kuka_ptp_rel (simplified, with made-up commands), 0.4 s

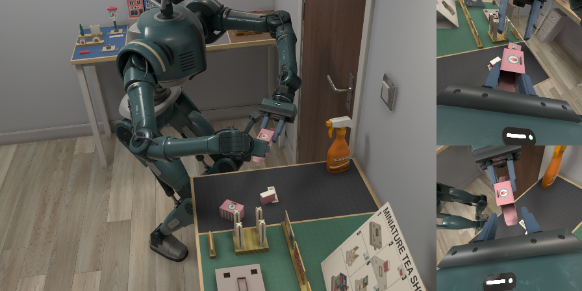R joints 56 51 -30 70 -68 102 -73, 509 -303 188, -2 79 -61, 100 3 0, 51. L joints 95 3 -108 70 -27 27 -60, 503 -213 162, 1 -87 -50, -100 -2 1, 36. Torso joints 265. Base. Camera 1005 -1358 1060, -41 69 -59, 88 47 -6

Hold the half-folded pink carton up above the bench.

R: PTP_REL {A1 -0.59, A2 0.03, A3 0.22, A4 0.15, A5 0.36, A6 -0.27, A7 -0.26}
L: PTP_REL {A1 0.02, A2 -0.10, A3 0.13, A4 -0.29, A5 0.07, A6 0.48, A7 -0.15}
L: GRIP(33.1)
